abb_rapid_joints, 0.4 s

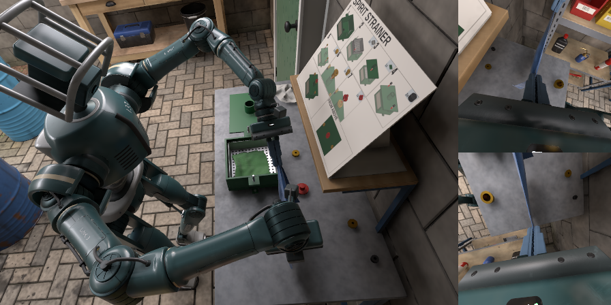R joints 105 37 -95 59 -73 89 -78, 605 -266 296, 11 20 -97, 97 17 15, 2. L joints 114 25 -116 84 141 -36 142, 560 -26 292, 21 -71 -67, -96 -29 1, 2. Torso joints 405. Base. Camera 571 -500 928, -19 61 -77, 98 13 -13
T_ROB_R: MoveAbsJ [105.1,37.1,-95.2,59.1,-73.5,89.1,-77.9], vmax, fine, tool0;
T_ROB_R: g_MoveTo 1.7;
T_ROB_L: MoveAbsJ [113.5,24.6,-115.8,83.6,141.2,-35.7,142.4], vmax, fine, tool0;
T_ROB_L: g_MoveTo 1.8;
Set_torso [404.6];
Set_base [0.0,0.0,0.0];

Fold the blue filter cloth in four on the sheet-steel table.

T_ROB_R: MoveAbsJ [105.0,36.6,-95.2,58.1,-73.5,89.2,-78.4], vmax, fine, tool0;
T_ROB_R: g_MoveTo 0.0;
T_ROB_L: MoveAbsJ [113.8,24.4,-116.3,83.6,141.1,-35.2,143.2], vmax, fine, tool0;
T_ROB_L: g_MoveTo 0.0;
